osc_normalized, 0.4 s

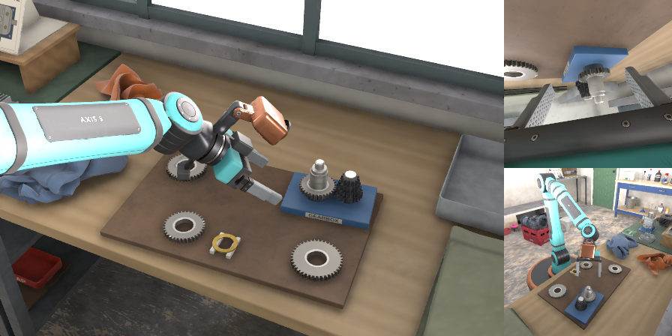R 557 -278 889, 39 -63 -67, 85 53 0, 99. Camera -295 -567 1642, 73 27 -63, 35 -94 -1

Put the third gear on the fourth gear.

[-0.334, 0.424, -0.039, 0.013, 0.011, -0.012, -0.81]
